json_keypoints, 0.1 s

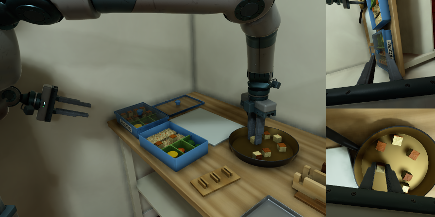R 327 -781 22, 0 0 -100, -93 -38 0, 28. L 375 -139 157, 42 -79 -45, -25 37 -89, 30. Base. Camera -441 -532 512, 91 10 -41, 7 -99 -9
{"right": {"points": [326.6, -780.7, 142.5, 349.1, -771.5, 22.6, 305.0, -789.6, 22.4]}, "left": {"points": [324.9, -43.9, 210.7, 369.1, -129.5, 134.9, 381.5, -148.1, 179.6]}, "base": [0.0, 0.0, 0.000]}

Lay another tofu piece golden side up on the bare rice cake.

{"right": {"points": [326.9, -780.5, 143.0, 348.1, -771.8, 23.1, 306.8, -788.8, 22.9]}, "left": {"points": [324.6, -43.8, 210.9, 368.9, -129.4, 135.2, 381.3, -148.0, 179.9]}}
